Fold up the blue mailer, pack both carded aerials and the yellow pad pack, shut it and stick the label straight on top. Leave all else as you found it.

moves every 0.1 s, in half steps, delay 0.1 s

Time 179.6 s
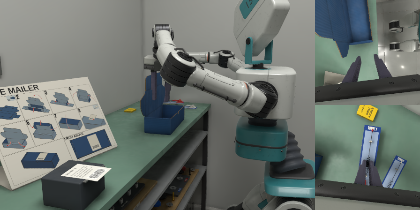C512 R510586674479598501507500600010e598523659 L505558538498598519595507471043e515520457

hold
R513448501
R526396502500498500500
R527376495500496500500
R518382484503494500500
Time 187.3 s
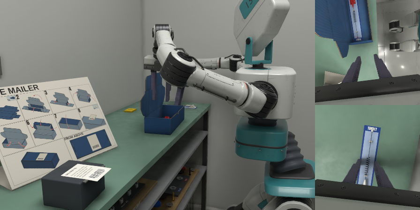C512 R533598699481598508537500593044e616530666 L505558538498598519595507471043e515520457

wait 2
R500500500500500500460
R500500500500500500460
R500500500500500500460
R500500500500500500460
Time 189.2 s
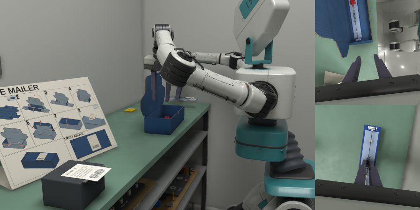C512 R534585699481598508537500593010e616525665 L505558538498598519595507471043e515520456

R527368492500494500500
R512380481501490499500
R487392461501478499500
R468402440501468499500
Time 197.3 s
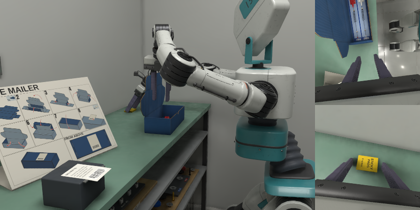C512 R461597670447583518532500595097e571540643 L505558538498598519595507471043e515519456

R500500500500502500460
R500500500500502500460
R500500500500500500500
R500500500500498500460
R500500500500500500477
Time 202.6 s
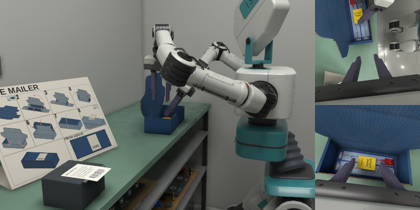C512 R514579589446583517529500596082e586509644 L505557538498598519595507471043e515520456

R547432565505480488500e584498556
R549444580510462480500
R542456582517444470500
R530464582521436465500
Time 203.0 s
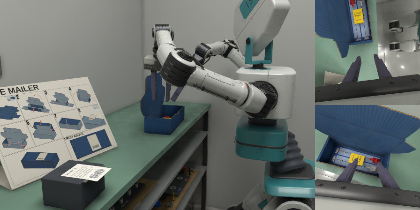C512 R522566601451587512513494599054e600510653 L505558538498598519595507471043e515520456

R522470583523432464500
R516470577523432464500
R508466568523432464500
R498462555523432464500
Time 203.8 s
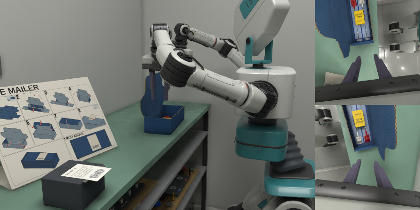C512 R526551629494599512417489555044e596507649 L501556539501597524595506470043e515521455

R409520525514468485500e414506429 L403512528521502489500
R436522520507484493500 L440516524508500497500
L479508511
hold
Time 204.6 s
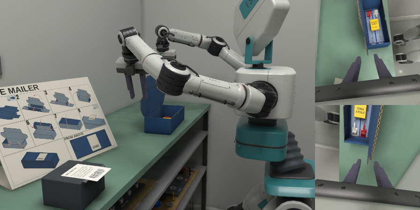C512 R511553634504598520405498530044e579505634 L482556544510591541596503471043e512527459

R505530507499512499500 L502538518500502497500
R505542510500514497500 L503554527
R503538508 L504544522500500497500
R503526503500502500460 L505526513500500500460
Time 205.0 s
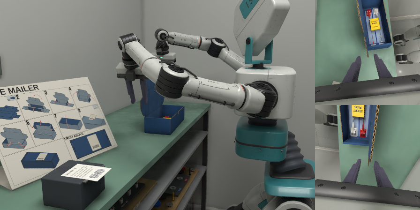C512 R511559636507598520407499536044e579508637 L483564548512591540595501470043e511531460

R501512501499500501460 L503510506500500500460
R499502501500500500460 L500504500500500500460
L499500499
R501500499500500500471 L500500500500500500467
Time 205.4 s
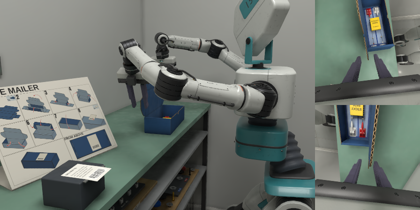C512 R512561636507598520407499537029e579509638 L483567549512591540595501470033e510531461

hold
hold
L500500500
R504500498499512499500 L506500500500488500500
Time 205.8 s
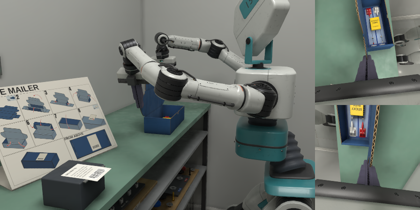C512 R512561636507598520407499537002e580509638 L483567549512591540595501470002e510531461

R511500494499536499500 L518500498500462500500
R518500487499558501500 L530500497500438500500e523476448
R523500481499572501500 L540500501500424500500e528462455
R523500475499580499500 L543500507500416497500
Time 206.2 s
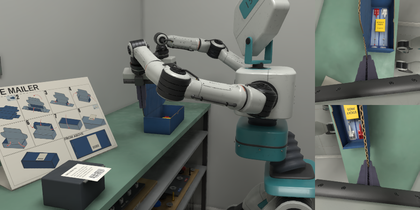C512 R514561635511598517419499559002e579508637 L486567548500591542600501496002e513529454

R519500471499584501500e498492493 L542500514501414499500
R516502468500584503500e507488498 L539500522501414501500
R507502469499584504500 L532502530503412503500
R496504469498584509500 L520504537504412504500
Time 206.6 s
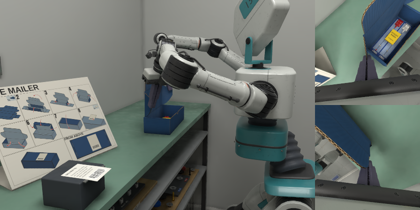C512 R518562629518598508469498595002e579507636 L496567551474590535581501558002e517519453

R482506475499576513500 L503506541507420510500
R472508483498564517500 L489510539509434514500
R468512490500544524500 L476514532512456519500
R467516500503526530500 L468518523512476525500
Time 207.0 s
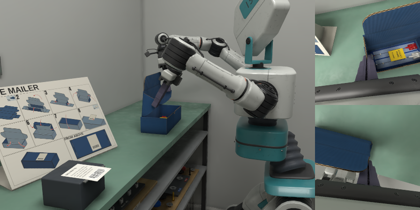C512 R515563624511599498525499597002e581506637 L497568559451586517534501594002e517509473

R469518504508510532500 L464520516511492529500e501498520
R469522510510500534500e541490527 L462522511508500532500
R475522510510496534500 L466524507507504534500
R481522509511494532500 L473524505506504532500
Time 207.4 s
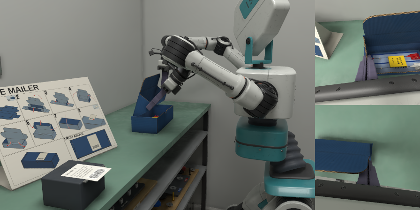C512 R508566624487599503536502593002e589504643 L490572563432571519525498597002e517508479

R489522506512494528500 L482522502505504529500
R496520504511494524500 L490520499504506525500
R501512501506494514500 L496512499501506517500
R501506501502498504500
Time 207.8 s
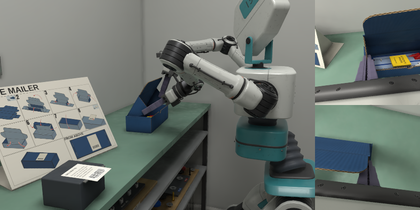C512 R506571626465593511531500595002e598504648 L485577563418552526529499596002e515511482

R500502500500500500500
L500502500
R500502500500500500518
hold
hold
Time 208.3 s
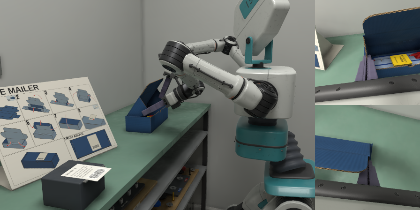C512 R506571626463592512530500595002e599504649 L485577563417550526530500595002e515512483

hold
hold
hold
R500496500500500500540
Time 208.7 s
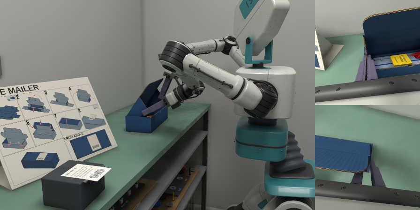C512 R506572626463592512530500595020e599504649 L485577563417550526530500595002e515512482

R511472497500500500540
R525440493500500500531
R536418487
R542410481500498500500e535470489
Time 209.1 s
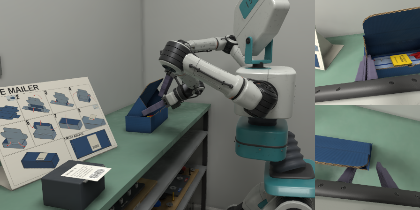C512 R509565625463592512530500595060e602502649 L485577563417550526530500595002e515512482

R532412480505478494500e522472485
R518416481512452490500e499482483
R496426483516432485500e475488477
R478434485521420484500
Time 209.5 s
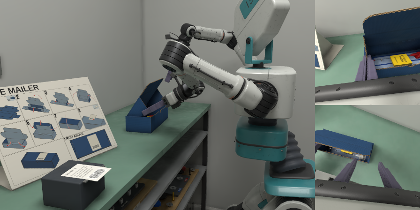C512 R515543620464593508506493600072e605497645 L485577563417550526530500595002e515512482

R464446486522416482500
R456458489522414482500
R447482489521414484500
R440508488522416485500
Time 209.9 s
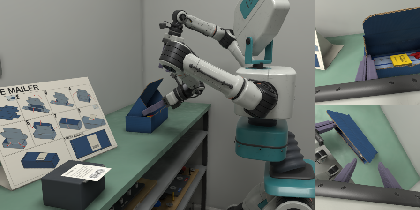C512 R509533618473596503451483585072e593496638 L485577563417550526530500595002e515512482

R436540484522420485500
R435564479521424486500
R465562482514450491500 L499502501
R508544488
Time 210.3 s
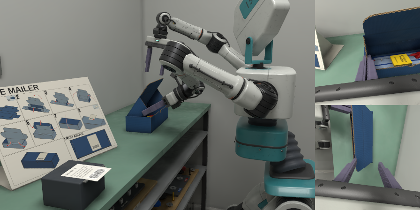C512 R495540614483598504409483538072e575502625 L486577563417550526530500595002e515512482

R528536493500496500500e531496540
R528544493499500499500e524502536
R520556496498502493500e507514525
R510562498497500489500
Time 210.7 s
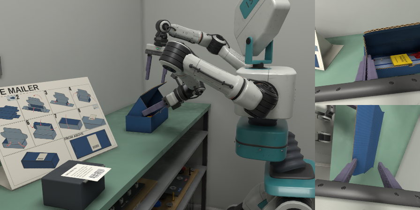C512 R499548612484599505406484530072e578503630 L486577563417549527531500595002e515512483

R499560501497500486500
R492554503495500485500
R486548506495500485500
R482542508498502487490
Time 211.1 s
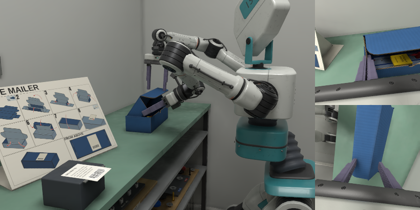C512 R500560611495600501405495530072e573509630 L485577563417550526531500595002e515512482

R482536508498502493500
R485528505
R492518503
R497512503501500501487
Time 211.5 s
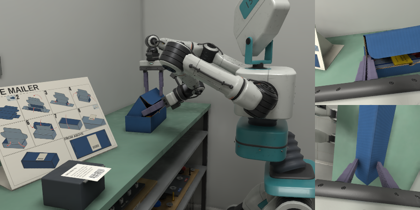C512 R497566612502600499405503530063e568514626 L485577563417550526530501595002e515512483

R499510501
hold
hold
R503508500500502497497 L500500500501500499512
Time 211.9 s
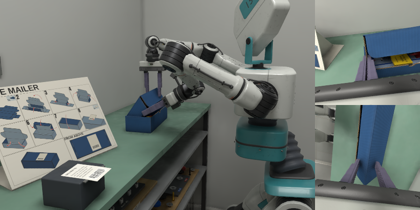C512 R496567613501600500405501530052e568514627 L485577563417550526530500595002e515512483

hold
hold
R500510500499500499500
hold
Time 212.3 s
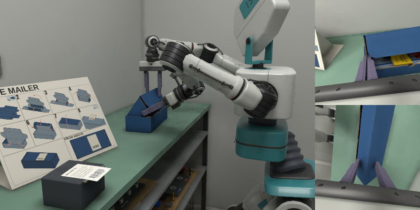C512 R497567613502600500405502530052e568514627 L485577563417550526530500595010e515512483

hold
L510496498498500496500
L535486491495500490500
L537476472494500480500
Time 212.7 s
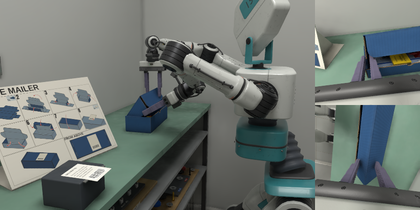C512 R496567613501600499405502530052e568514627 L489576562419553526530500595014e516511482

L500472438490500469500e517480404
R503512500503502503497 L470474412486504468540
R507520498506502517500 L471482405481512482500
R511526500508500527496 L480490403476522500500
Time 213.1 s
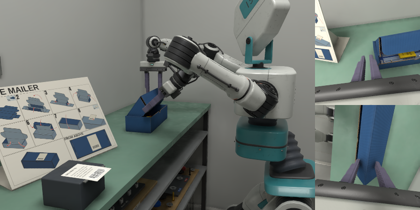C512 R497568612495600502405495530051e572512631 L486570545431569522535505594014e520510458

R513530498508500532500 L483492395472528507500e542528381
R513532498510500536500 L481494382471530508500e556542375
R513534498510500536500 L481494376468530508500e566558376
R511532500508500532511 L481494376468530508500
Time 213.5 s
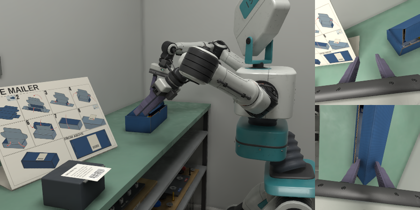C512 R499573611467594511410465528049e585509644 L482568520432570523554526580054e531519430

R513524498502500504500 L481496376468530508500
R513514498492502471521 L482498375466530507500
R517510496487502455500e456508468 L482498375465530509500
R521512495485500457500e455510466 L482498375466530510500
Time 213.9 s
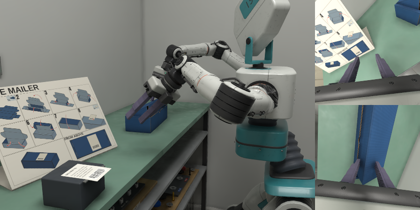C512 R502575611477597508407476529067e583510642 L478568493432570522568547557054e548542411

R515514495489500462500 L483500373471528511500
R511520497490500466500 L485502375472526512500
R507522498495500479500 L486506373472524512500e564590496
R504522498 L486506373472522512500e557580503
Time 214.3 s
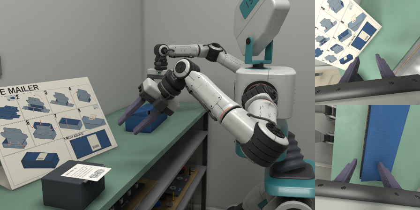C512 R504578610499600500404499530071e575514637 L475568465430568522572563530054e565564406

R503522500 L488506375474522514500e550564508
R503520500499502499500 L491506374474522514500e544550508
R500516500 L491508374474524514500e536538508
R500508500499500499486 L489510376474524514500e526526507
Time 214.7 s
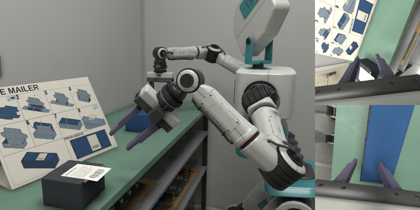C512 R505581610500600500405500530070e575515637 L472569438427565523567574505054e575576408

R500496500 L488510375474524514500e517516505
R499482501497500500500 L491510377474522514500e506508503
R476476526471500508500 L494504418482514511500
R449478559437500518500 L499502469
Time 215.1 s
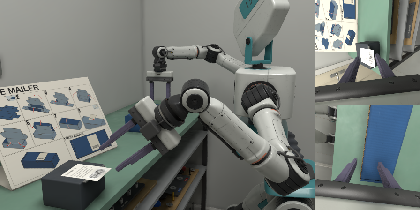C512 R503577611497600491404500529057e576516640 L470572413425561525559579483054e577579408

R457490558445502515500
R483498528476502508500
R496496499 L498502496
hold
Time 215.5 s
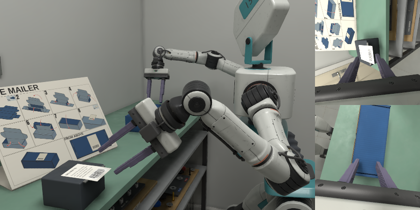C512 R497576619490594467405500530057e578524646 L470571413425561524558579482054e577579408

hold
hold
hold
L482518505
L465532509
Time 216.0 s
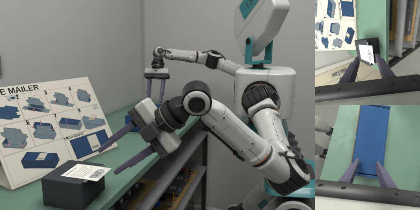C512 R497576619490594467405500530057e578524646 L470571413425561524558579482054e577578408

L466530507
L478520507500500500460
L489510503500500500460
L496502502500500500460
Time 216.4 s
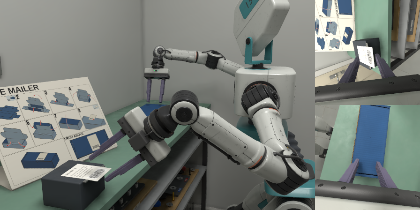C512 R497576619490594467405500530057e578524646 L464577415425562524559579482054e576577408

L500500500500500500460
L496496502499500501468
hold
hold
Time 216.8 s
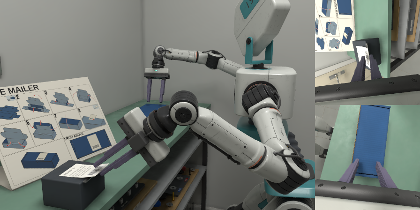C512 R497576619490594467405500530057e578524646 L463578415425562524559578481004e576577408

hold
L504506498
L506496497500500497500e496502502
L508480497e490494499
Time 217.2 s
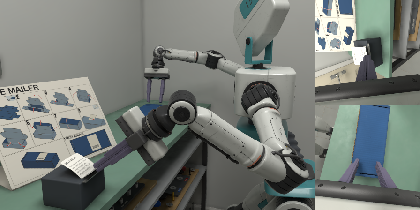C512 R497576619490594467405500530057e578524646 L463576416424561524558579481000e576577408

L507460498e487486496
L508448500e483480495
L507440498e479474494
L507440507e481474494
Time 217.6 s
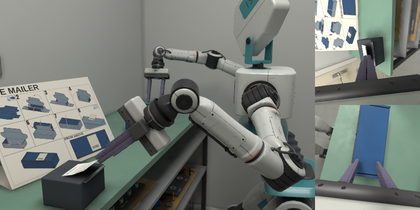C512 R497576619490594467405500530057e578524646 L464569415425562524559579481000e573575407

L512460555e493486496
L516486604e506504500
L519500627e504506501
L519500629e499498499
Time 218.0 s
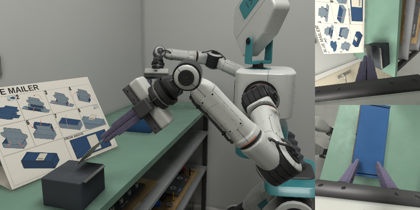C512 R497576619490594467405500530057e578524646 L467560426425562523559579481000e571572407

L518500631e487484496
L520500632e477470495
L520500632e465456497
L518498631e456442498
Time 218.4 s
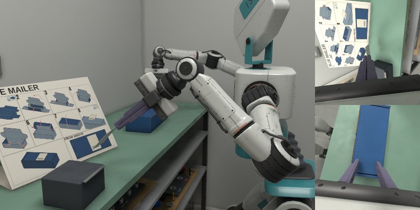C512 R497576619490594467405500530057e578524646 L472560455425562523559579481000e568568406

L518498631e445422504
L518498631e433406511
L517496632e420396527
L517496632e417382546
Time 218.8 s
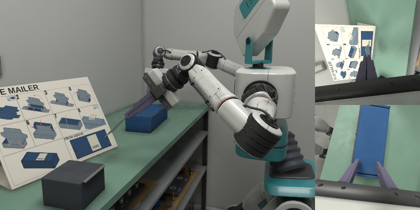C512 R497576619490594467405500530057e578524646 L477559487425562523559579481000e551545409

L517496630e417376570
L515494628501500501500
L515496631
L514494632
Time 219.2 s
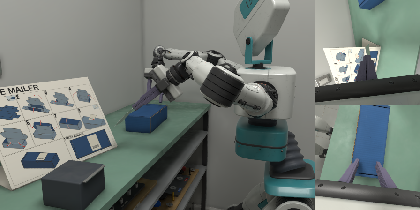C512 R497576619490594467405500530057e578524646 L480559512425562523559579481000e537524422

L514494632e446418635
R500502500 L515494631e460434638
R499512501 L514496630e470452639
R496522504500498500500 L514498630e480468637
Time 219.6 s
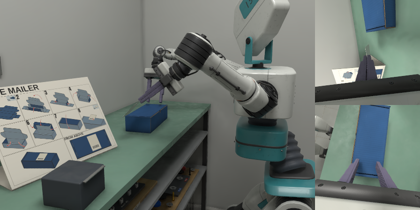C512 R497576619489594467405500530057e578524646 L485558545425562523559579481000e523503460

R497520503 L515498631e490480635
R499514501 L517500630e498492635
R500508500 L518504628e508500630
L518508628503500500500
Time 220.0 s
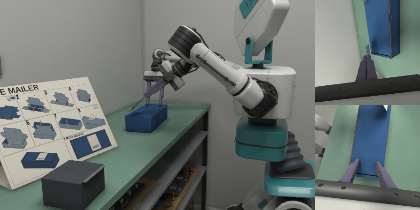C512 R497580620490594467404500529057e578525647 L488558570425562523559579481000e522501483

L519510629
L519512621
L511506573
L501500523
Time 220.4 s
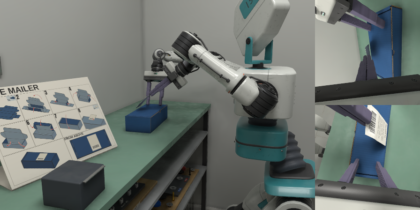C512 R497580620490594467404500529057e578525647 L494561598425562522560578482000e528505511

hold
hold
hold
L497498500
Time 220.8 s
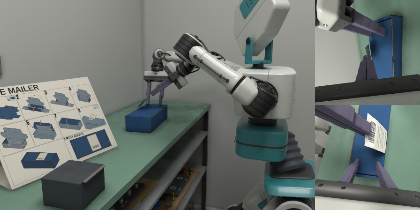C512 R497580620490594467404500529057e578525647 L494562601425562523559579482000e528505513

L496496502
L494496500
hold
hold
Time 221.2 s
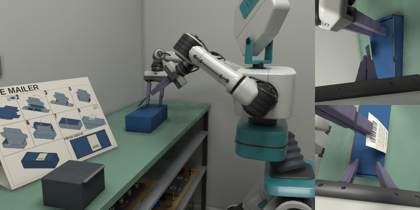C512 R497580620490594467404500529057e578525647 L494561601425562523559579482000e528505513

hold
L504514501500502500500
L507528501500506500500
L513536498
L518536495
